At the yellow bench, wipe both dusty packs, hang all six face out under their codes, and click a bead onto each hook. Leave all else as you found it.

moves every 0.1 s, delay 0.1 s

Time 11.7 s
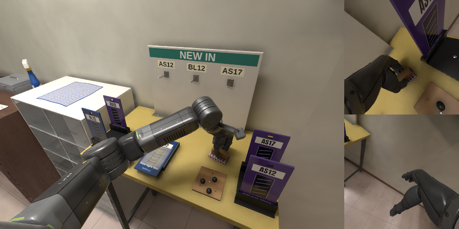C533 R645559242500600500543500590096t515488623i521606624m504606625r487607622l472604602e624569171 L541615363492599493424489436019t516471623i520436625m504438625r488441621l472438610e453583330 E526529

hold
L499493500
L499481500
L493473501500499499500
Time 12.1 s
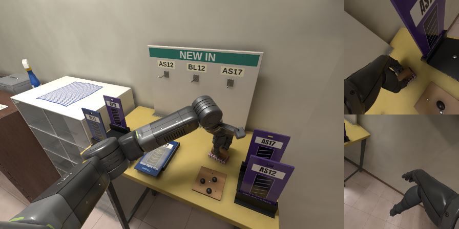C533 R645559242500600500543500590096t515488623i521606624m504606625r487607622l472604602e624569171 L541613363492599493424489436019t516471624i520436625m504438624r488442621l472439610e453583330 E526529

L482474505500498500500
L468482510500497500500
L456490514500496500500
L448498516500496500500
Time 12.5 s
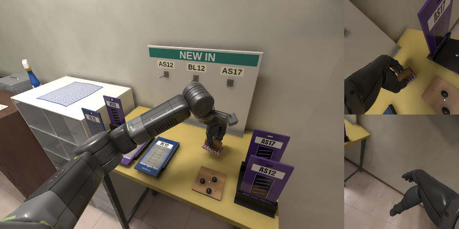C533 R645559242500600500543500590096t515488623i521606624m504606625r487607622l472604602e624569171 L532604366492599493426490433019t516471624i520436625m504438624r487441621l472439610e449579331 E526529

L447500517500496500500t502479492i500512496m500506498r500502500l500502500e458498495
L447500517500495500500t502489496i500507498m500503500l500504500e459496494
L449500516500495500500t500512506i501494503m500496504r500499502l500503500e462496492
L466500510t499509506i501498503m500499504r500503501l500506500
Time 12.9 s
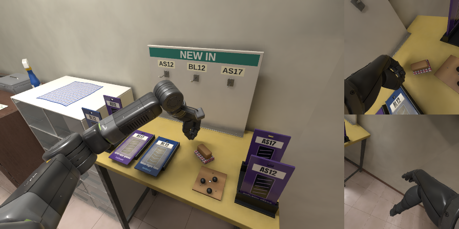C533 R645558242500600500543500590096t515488623i521606624m504606625r487607622l472604602e625569171 L511604373493599492431490428000t516453619i520444623m504445622r488445621l472441610e432578329 E526529

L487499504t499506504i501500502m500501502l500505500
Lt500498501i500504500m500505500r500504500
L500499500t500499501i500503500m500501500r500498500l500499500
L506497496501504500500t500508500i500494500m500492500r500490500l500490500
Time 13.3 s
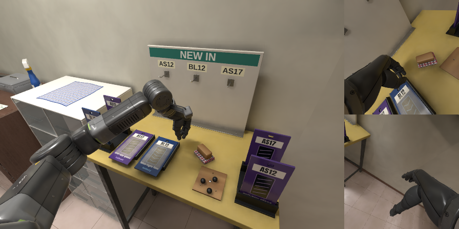C533 R645558242500600500543500590096t515488623i521606624m504606625r487607622l472604602e625569171 L505604375493599492432490427000t515460624i521444625m504446625r488448622l472446610e426578327 E526529

L515495492503511499500t500514500i500487500m500486500r500484500l500487500
L523495488505515499500t500518500i500482500m500482500r500482500l499483500
L525496487506517499500t500517500i500483500m500484500l500483500
L525496487505517499500r500489500l500487500
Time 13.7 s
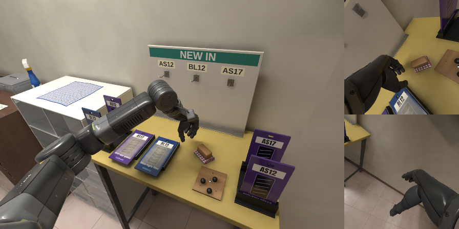C533 R645558242500600500543500590096t515488623i521606624m504606625r487607622l472604602e625569171 L512603372493600498421493438031t515476625i521430626m504430625r488430622l471430610e428578328 E526529

L525497487505517499500l501493499
L525497486505518499500i500499500
L525497487505517498500
L517497491504512499500
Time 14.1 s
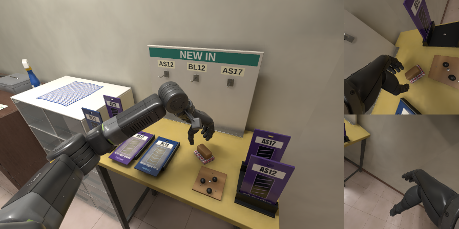C533 R645558242500600500543500590096t515488623i521606624m504606625r487607622l472604602e625569171 L523602367495600507408498460047t515484625i521422626m504422625r488422622l472420609e434579329 E526529

L507499496
hold
L498499500500500499500
hold
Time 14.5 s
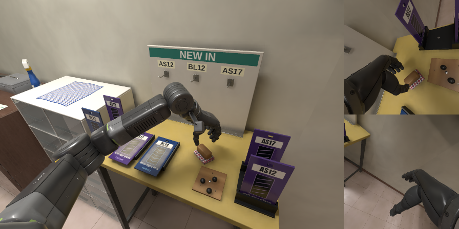C533 R645558242500600500543500590096t515488623i521606624m504606625r487607622l472604602e625569171 L527601365496599510406500467047t515484625i521422626m504422625r488422622l472420609e437580330 E526529

hold
L499507500
L499518499499500500500
L498524499
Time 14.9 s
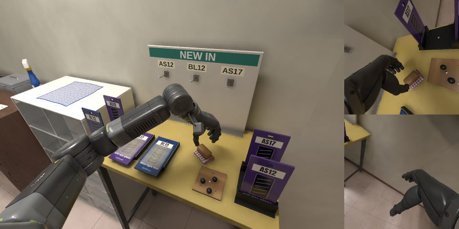C533 R645558242500600500543500590096t515488623i521606624m504606625r487607622l472604602e625569171 L527603365497599510405500467047t515484625i521422626m504422625r488422622l472420609e436580329 E526529

L498522500
L498518500
L499516500
L499511500
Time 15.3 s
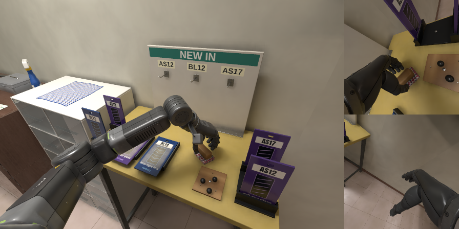C533 R645558242500600500543500590096t515488623i521606624m504606625r487607622l472604602e625569171 L527612365496599509405500467047t515484625i521422626m504422625r488422622l472420609e435584328 E526529

L499505500
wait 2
Lt500498500i500502500m500501500r500501500l500502500
Lt500494500i500505500m500505500r500505500l500506500
Li500505500l500506500
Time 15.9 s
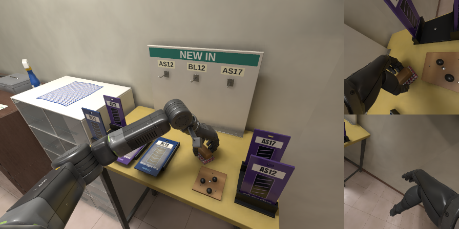C533 R645558242500600500543500590096t515488623i521606624m504606625r487607622l472604602e625569171 L527615365496599510405500467046t515484625i521423626m504423625r488422622l472420609e435586327 E526529

Lt500495500i500506500m500505500r500505500l500506500
Lt500495500i500506500m500505500r500505500l500506500
Li500506500m500505500r500505500l500506500
Lt500495500i500506500m500505500r500505500l500505500
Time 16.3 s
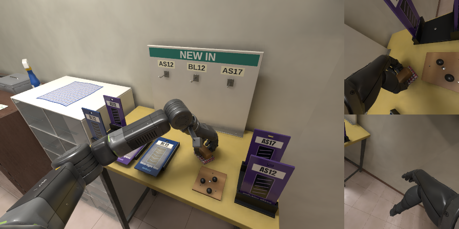C533 R645558242500600500543500590096t515488623i521606624m504606625r487607622l472604602e625569171 L527615365496599509405500467033t515477625i521430626m504429625r488428622l472428609e435586327 E526529

Lt500495500i500506500m500505500r500505500l501505500
Lt500500499i500501500m500505500r500505500l501505500
Lm500505500r500505500l500505500
Lm500503500r500505500l500504500
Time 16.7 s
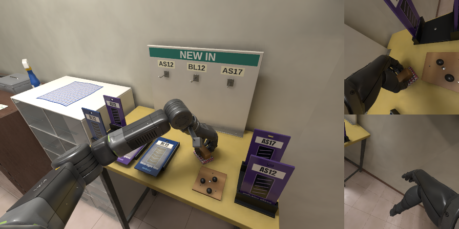C533 R645558242500600500543500590096t515488623i521606624m504606625r487607622l472604602e625569171 L527615365496599510405500467026t515476625i521434626m504436626r488435622l473436609e435586327 E526529

Lt501488498i499507498m500501499r500505500
Lt502477494i499513496m500503498r500504500
Lt503469490i499517495m500506497
Lt502471490r500505498
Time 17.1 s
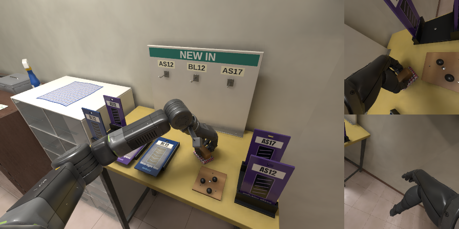C533 R645558242500600500543500590096t515488623i521606624m504606625r487607622l472604602e625569171 L527615365496599510405500467022t516473624i521435626m504437625r488439622l473439609e435586327 E526529

Li500518494m500507497r501506498
Lt501475491
hold
hold
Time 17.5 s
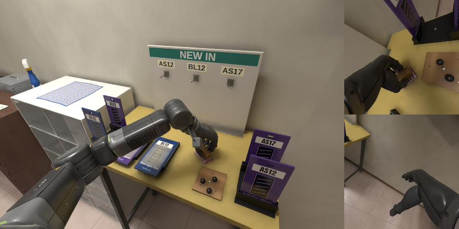C533 R645558242500600500543500590096t515488623i521606624m504606625r487607622l472604602e625569171 L527615365496599510405500467019t516471624i522436626m504438625r488441622l473439609e435586327 E526529

hold
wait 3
L499491499
L499479500
L492473503500498499500
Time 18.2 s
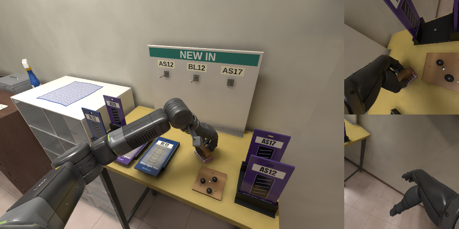C533 R645558242500600500543500590096t515488623i521606624m504606625r487607622l472604602e625569171 L527613365496599509405500467019t515471624i522437625m504438624r488441622l473439609e435585327 E526529

L482475506500496499500e487486502
L468483511500492500500
L457492515500489500500
L450499518500487500500
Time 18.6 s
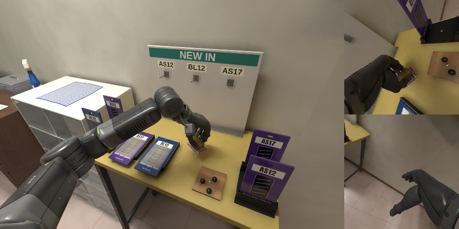C533 R645559242500600500543500590096t515488623i521606624m504606625r487607622l472604602e624569171 L518604369496599509409500460019t515471624i522437625m504438624r488441622l473439609e430580328 E526529

L449500518500486500500
L449500518500486500500m500505498r500506498
L449500519499486500500
L450500519499486500500
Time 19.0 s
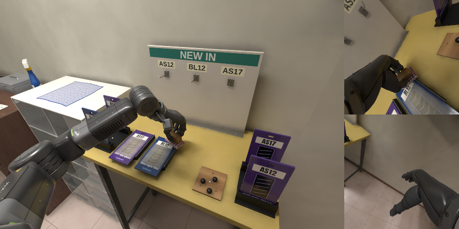C533 R645558242500600500543500590096t515488623i521606624m504606625r487607622l472604602e625569171 L497604376495600508418501442019t515471624i522437625m504438624r488441622l473439609e416579323 E526529

L451499519500487500500
L449500519500486501500
L450500518500486501500
L453501517500487500500
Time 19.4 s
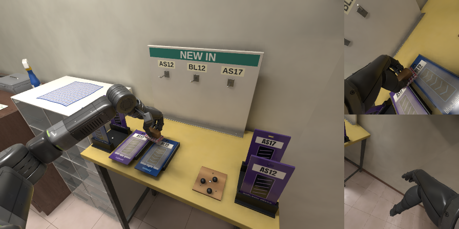C533 R645558242500600500543500590096t515488623i521606624m504606625r487607622l472604602e625569171 L476605384493600506432500427019t515471624i522437625m504438624r488441622l473439609e405576317 E526529

L457503516500488500500e482491488
L469507511500492500500e487493491
L486511505
L497510501t500475491m501504499
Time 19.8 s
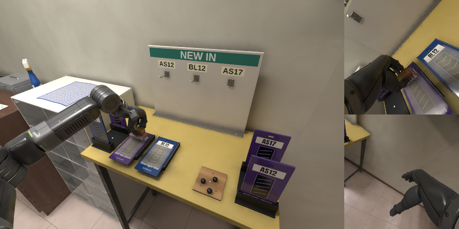C533 R646558242500600500543500590096t515488623i521606624m504606625r487607622l472604602e625569171 L461607389492600505442500418018t515471624i522437625m504438624r488441622l473439609e398573312 E526529

hold
hold
hold
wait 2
L501500500
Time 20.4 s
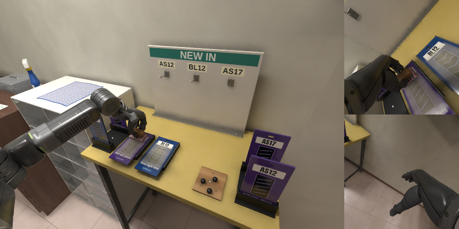C533 R645558242500600500543500590096t515488623i521606624m504606625r487607622l472604602e625569171 L461609390492600505442500418019t515471624i522437625m505438625r488441622l473439609e397573312 E526529

L502500500
hold
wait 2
L500500500500499500500
L500502500500498500500
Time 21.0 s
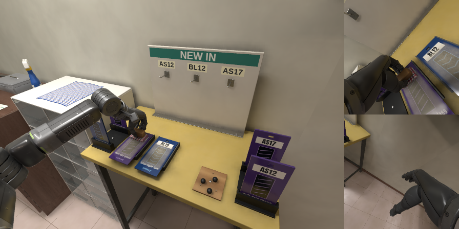C533 R645558242500600500543500590096t515488623i521606624m504606625r487607622l472604602e625569171 L461609390492600506442500418019t515471624i522437625m505438625r488441622l473439609e397574312 E526529

L498503497500498500500
L493504487
L489504478
L486504474
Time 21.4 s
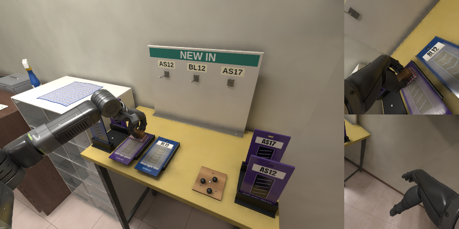C533 R645559242500600500543500590096t515488623i521606624m504606625r487607622l472604602e625569171 L461609388492600506444501417018t515471624i522437625m505438625r488441622l473439609e395573311 E526529

L485504473i498516494r501507497
L485504473
L486504472
L486504473
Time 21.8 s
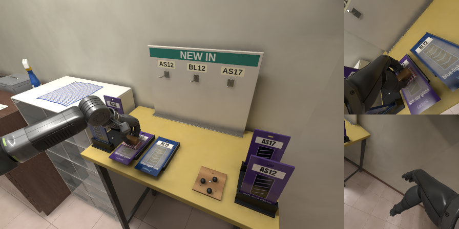C533 R645559242500600500543500590096t515488623i521606624m504606625r487607622l472604602e625569171 L455609378492599507444501417018t515471624i521437625m505438625r488441622l473439609e387567303 E526529

L490504479
L500504496
L510505514
L514504524
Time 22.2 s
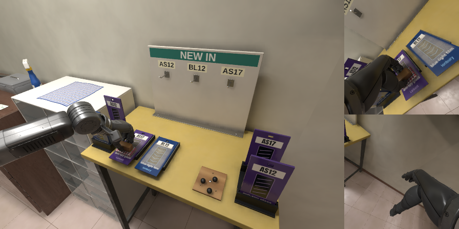C533 R646558242500600501543499590096t515488623i521606624m504606625r487607622l472604602e625569172 L452609371492599506444501417018t515471624i520437625m505438625r488442621l473439609e382561298 E526529

L514504528
L514504528
L513504527
L512504528
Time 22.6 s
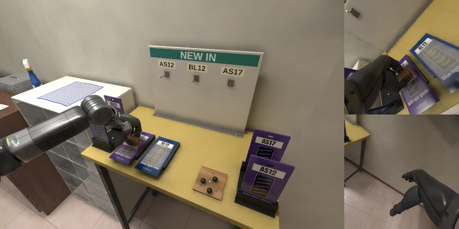C533 R646558242500600501543500590096t515488623i521606624m504606625r487607622l472604602e625569171 L458609380492600505444500417018t515471624i520437625m505439625r488442621l473439609e390570306 E526529

L509504522
L498504504
L488504486
L484504476
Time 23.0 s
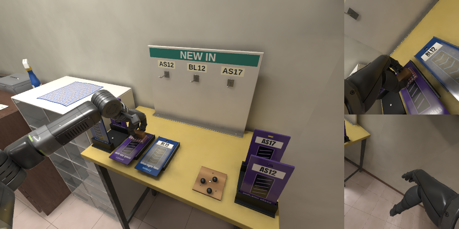C533 R645559242500600500543500590096t515488623i521606624m504606625r487607622l472604602e625569171 L461609387492600506444500417018t515471624i520437625m505439625r488442621l473439609e396574311 E526529

L484504473
L485504472
L486504472
L486504473
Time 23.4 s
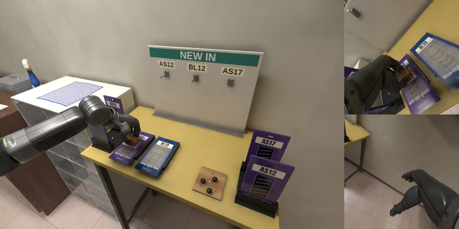C533 R645558242500600500543500590096t515488623i521606624m504606625r487607622l472604602e625569171 L456609379492599506444501417018t515471624i520437625m505438625r488442621l473439609e387568303 E526529

L490504479
L500504496
L510505514
L514504525
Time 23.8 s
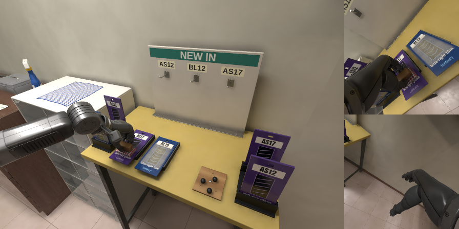C533 R645558242500600501543499590096t515488623i521606624m504606625r487607622l472604602e625569172 L452609371492599506444501417018t515471624i520437625m505439625r488442621l473439609e382562298 E526529

L514504528
L514504529
L513504527
L512504527
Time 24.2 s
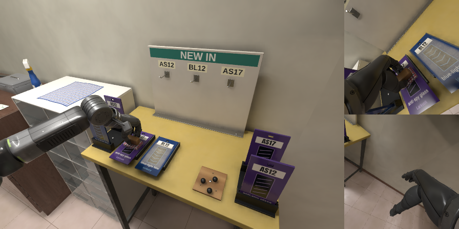C533 R646558242500600501543500590096t515488623i521606624m504606625r487607622l472604602e625569171 L458609381492600505444500417018t515471624i520437625m505439625r488442621l473439609e391571306 E526529

L510504524
L507504515
hold
L500504502
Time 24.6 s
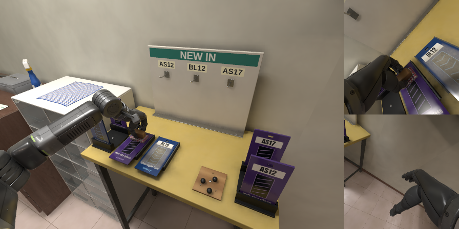C533 R645558242500600501543500590096t515488623i521606624m504606625r487607622l472604602e625569171 L462609389492600505444500417018t515472624i520437625m505439625r488442621l473439609e398576312 E526529

hold
L501501501
L505494499
L513488496
L526489489
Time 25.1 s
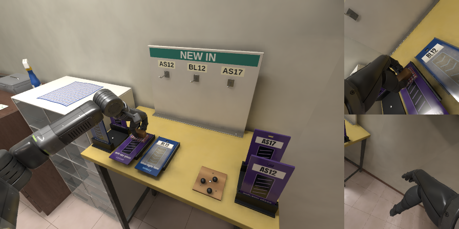C533 R645558242500600500543500590096t515488623i521606624m504606625r487607622l472604602e625569171 L463609389492600505444500417018t515471624i520437625m505439625r488442621l473439609e399576313 E526529

L537495482500501501500
L542498480
L540500481
L534502484
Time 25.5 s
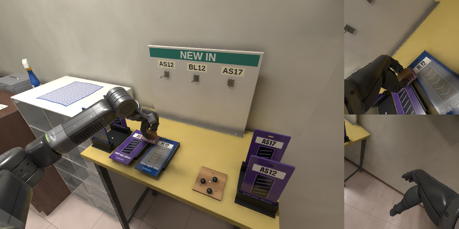C533 R645558242500600500543500590096t515488623i521606624m504606625r487607622l472604602e625569171 L477606382491599505443499418018t515471624i520437625m505439625r488442621l473439609e405578317 E526529

L526506487500501500500
L514510493
L504511497
L499507500
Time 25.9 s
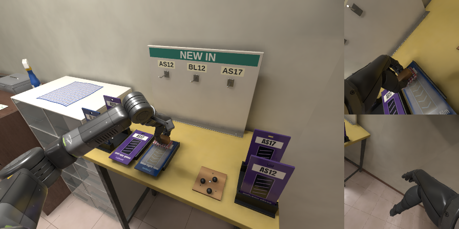C533 R645559242500600500543500590096t515488623i521606624m504606625r487607622l472604602e625569171 L488608377491599506443499418018t515471624i520437625m505439625r488442621l473439609e411582319 E526529

hold
hold
hold
L499503499499501500500
L499504498
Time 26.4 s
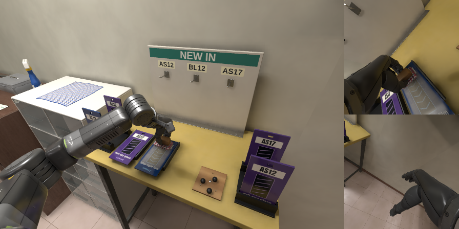C533 R645559242500600500543500590096t515488623i521606624m504606625r487607622l472604602e625569171 L488609377491599506443500418018t515471624i520437625m505439625r488442621l473439609e411582319 E526529

L495504491499501500500
L490504481
L486504474
L485504473
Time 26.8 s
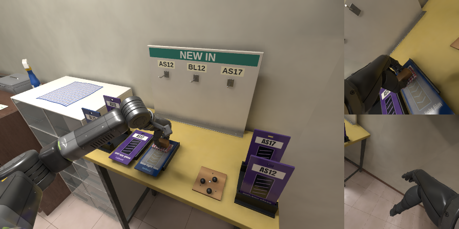C533 R645559242500600500543500590096t515488623i521606624m504606625r487607622l472604602e625569171 L486609372491599506442500419018t515471624i520437625m505439625r488442621l473439609e408582318 E526529

L485504473
L485503473
L485504473
L486504473
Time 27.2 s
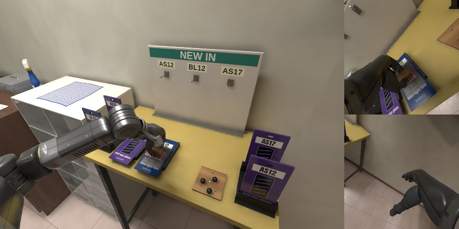C533 R645559242500600500543500590096t515488623i521606624m504606625r487607622l472604602e625569171 L481609362491599506442500419018t515471624i520437625m505439625r488442621l473439609e400579312 E526529

L494504487
L505504506
L512504520t500475491i500515495r500506497
L514504526
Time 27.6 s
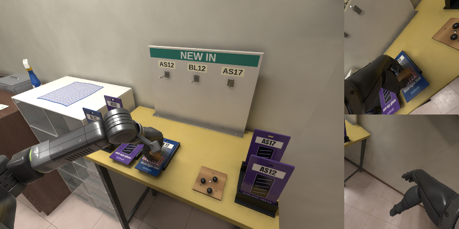C533 R646558242500600501543499590096t515488623i521606624m504606625r487607622l472604602e625569172 L480610359491599506442500419018t515472624i520438625m505439625r488442621l473439609e397578311 E526529

L513504528
L513504528
L512504528
L511504528i500513496m499502499
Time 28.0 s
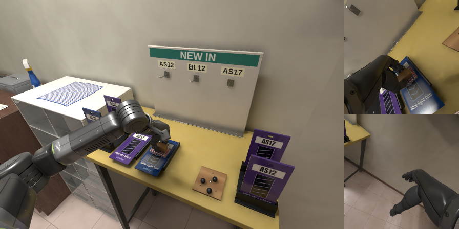C533 R645558242500600501543500590096t515488623i521606624m504606625r487607622l472604602e625569171 L486610370491599505442499419018t514472624i521438625m505439625r487442621l473439609e406582316 E526529

L503504514
L492504494
L485504480
L483504474
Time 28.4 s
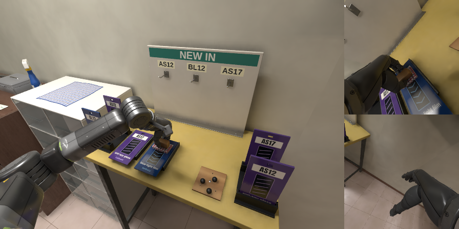C533 R645559242500600500543500590096t515488623i521606624m504606625r487607622l472604602e624569171 L486609372491599506442500419019t514471624i522437625m504438625r487441621l473439609e409583318 E526529

L484504473499500500500
L485504473
L485504473
L485504473
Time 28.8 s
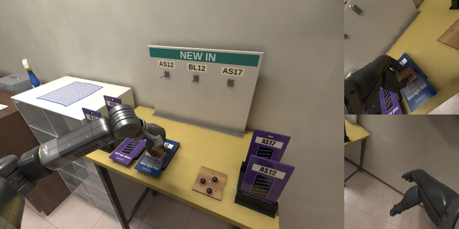C533 R645559242500600500543500590096t515488623i521606624m504606625r487607622l472604602e625569171 L481609362492600506442500419019t514471624i522437625m504438625r487441621l473439609e400580312 E526529

L494504487
L505504506
L513504520
L514504526
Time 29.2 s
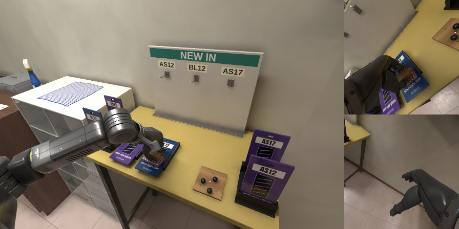C533 R646558242500600501543499590096t515488623i521606624m504606625r487607622l472604602e625569172 L481610360492600505442500419019t514472624i522438625m504438624r487441621l473439609e397579311 E526529

L513504528
L512504528
L512505528
L511505527
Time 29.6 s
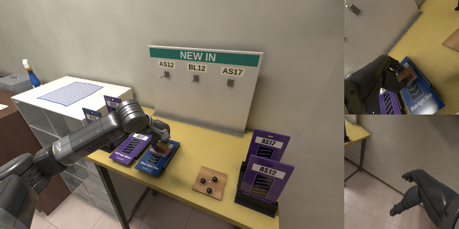C533 R645558242500600501543500590096t515488623i521606624m504606625r487607622l472604602e625569171 L486609370492600505442499419019t514472624i522438625m504438624r487441621l473439609e406583316 E526529

L508504520
L503504510
hold
Lt502474491r501506497
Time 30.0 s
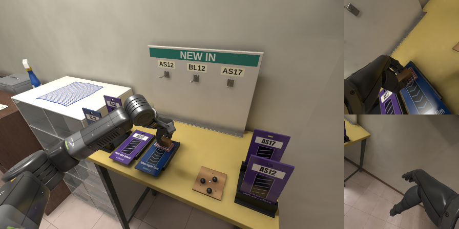C533 R645559242500600501543500590096t515488623i521606624m504606625r487607622l472604602e625569171 L489610376492600505442499419019t514472624i522438625m504439624r487441621l473439609e412584320 E526529

hold
L502498501
L506489500500501500500
L521486497500503500500
L537491492500504500500i498515495r501505498
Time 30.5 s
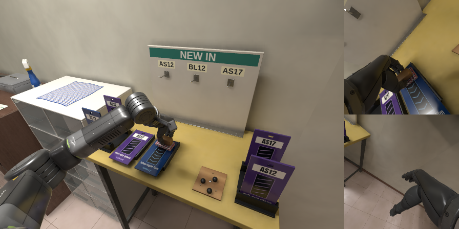C533 R645558242500600500543500590096t515488623i521606624m504606625r487607622l472604602e625569171 L491607376492600505441499419019t514472624i522438625m504438625r487441620l473439609e413584320 E526529

L548498488500505500500
L550500488500505500500
L550500488500505500500
L549499489501505500500
